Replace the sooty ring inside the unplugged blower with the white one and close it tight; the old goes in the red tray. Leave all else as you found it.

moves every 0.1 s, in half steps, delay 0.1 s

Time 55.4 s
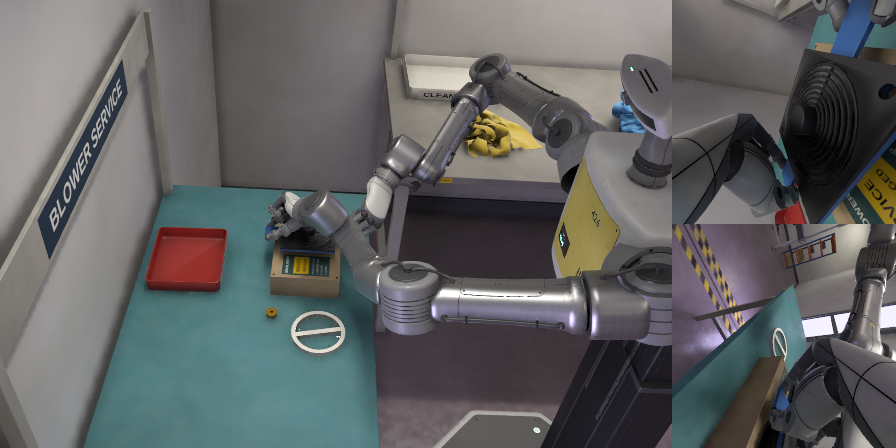C540 R522765547436577498497495400013t515530634i516570635m507548568r489547560e612706635 L476765548435576505498504400013t515470634i517429635m507452568r489453560e542708442

R500498428t501521493 L501498426t502480494
R500498428t501521493 L501498429t502480494
R500502436t501521494 L502504438t502480494
R502510449t500521494 L500510450t502480494
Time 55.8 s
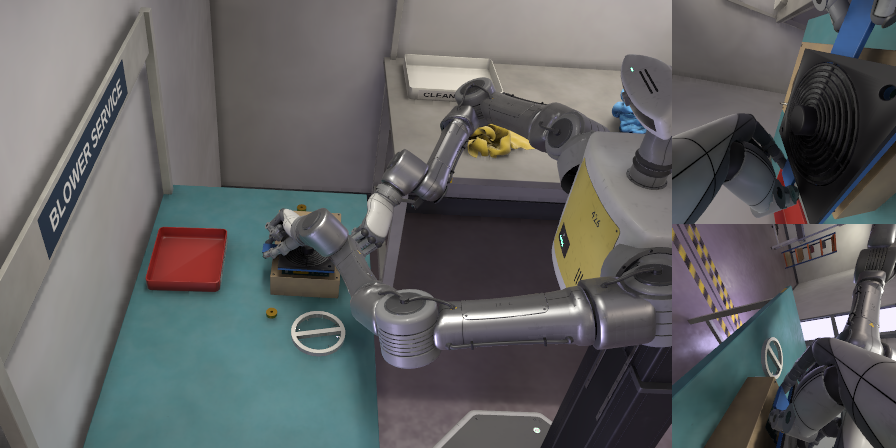C540 R522766532436577498497495400013t515530634i516570635m507548568r489547560e604720628 L476766533435576505498504400013t515470634i517429635m507452568r489453560e541708427

R501520465t500520494 L501520465t502480494
R502528480t500521494 L502528480t502480494
R503528491t500521494 L503524489t502480494
R503520497t500521494 L504518496t502480494
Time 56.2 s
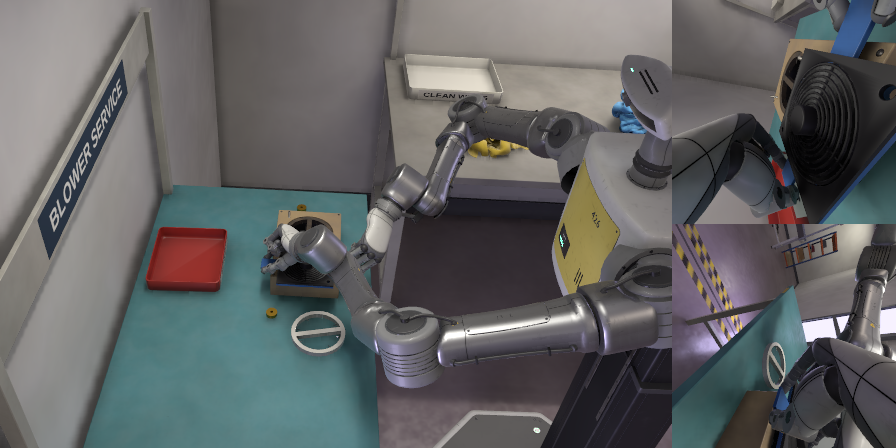C540 R522771527436577498497495400013t515530634i516570635m507548568r489547560e603728624 L476771528436576505498504400013t515470634i517429635m507452568r489453560e542712423

R501510499t500521493 L503510497t502480494
R503502497t500521493 Lt502480494
Rt500521493 Lt502480494
Rt500521494 Lt502480494
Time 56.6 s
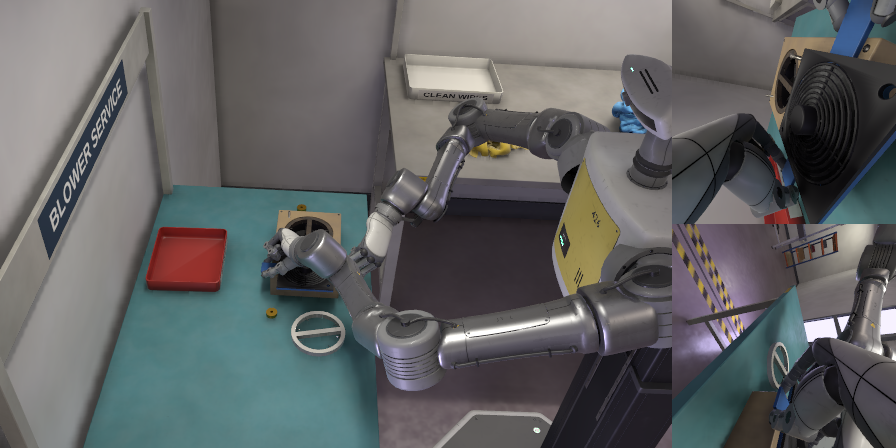C540 R522773527436577498497495400013t515530634i516570635m507548568r489547560e603728624 L475773528436576505498504400013t515470634i517429635m507452568r489453560e543714424

Rt500521494 Lt502480494
Rt500521494 Lt502480494
Rt500521494 Lt502480494
Rt500521493 L501498499t502480494
Rt500521493 Lt502480494
Rt500521493 Lt502480494
Rt500521494 Lt502480494
Rt500521494 Lt502480494
Rt500516496i503484496 Lt501484496i502516496
R501498499500504500500t500505499i501495499 L501498499500498500500t501495499i501505499
R501498499500506500500t500500499i500501500 L501498499500494500500t500501500i500499500
R503498497501508501500t500499500 L501496499500494500500
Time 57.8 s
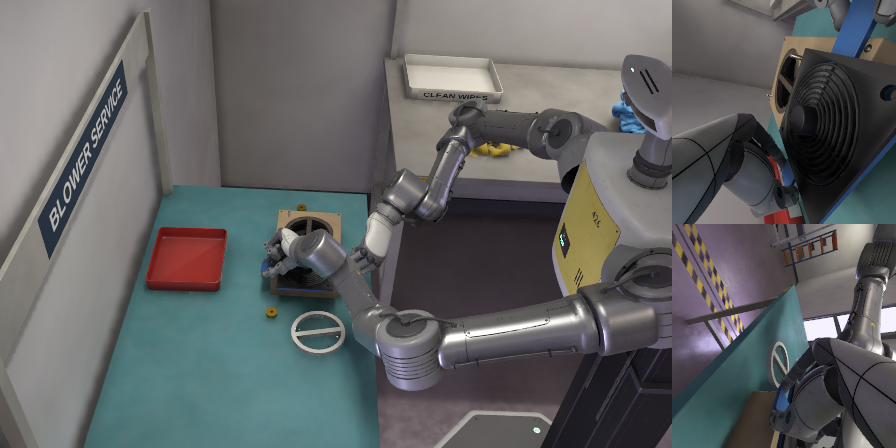C540 R522773527436577499495495400015t515529634i517571635m507548568r489547560e604730623 L475773528436577503500504400014t515471634i517428635m507452568r489453560e543714424

R501494496501508501500i500501500 L503494500500494500500t500501500
R500480497500506500500t500499500 L503484500i500499500e497492506
R501464501500506500500t500498500i500503500 L504474496501500501500t500502500i500498500e492476500
R499452510501516501500m500500501r500499501 L510460490501502501500t500503500i500497500m500500501e491466486
